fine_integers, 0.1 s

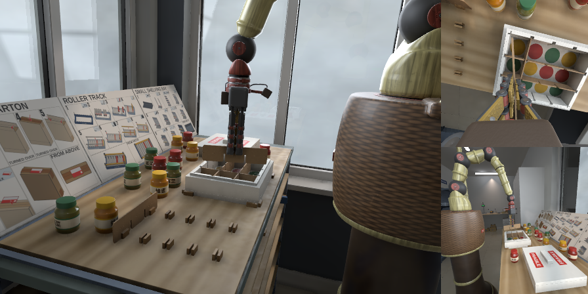R 462 148 156, -1 1 -100, 43 -90 -1, 2. Base. Camera 102 972 395, 43 -87 -26, -89 -46 6
46234,14809,15633,-30580,-6835,113,207,0,0,0

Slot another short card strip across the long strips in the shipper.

48323,9951,15173,-31196,-3747,101,28,1,3,2
